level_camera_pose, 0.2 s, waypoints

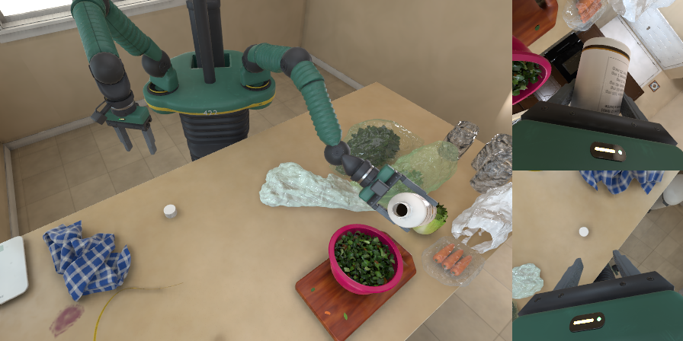R -353 599 620, -1 100 0, -98 -1 17, 68. L 423 624 397, 74 24 -63, 53 -78 33, 84. Base. Camera 875, 0 75 66, 100 0 0
R412650405499600500402499517068 L606656349574524437553422533084 B500500500

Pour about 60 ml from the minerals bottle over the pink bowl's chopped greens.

L596652349567530432564431534074
